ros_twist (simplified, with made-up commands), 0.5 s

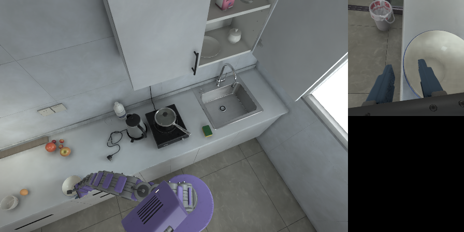R 492 612 859, 19 64 -74, 97 -4 22, 43. Base. Camera -13 121 2343, 39 -27 -88, -55 -83 1

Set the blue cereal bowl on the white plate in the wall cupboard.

twist: {linear: {x: 0.009, y: 0.031, z: -0.057}, angular: {x: 0.01, y: -0.01, z: -0.01}}
gripper: {position: 0.038}
cmd_vel: {linear: {x: 0.000, y: 0.000}, angular: {z: 0.000}}
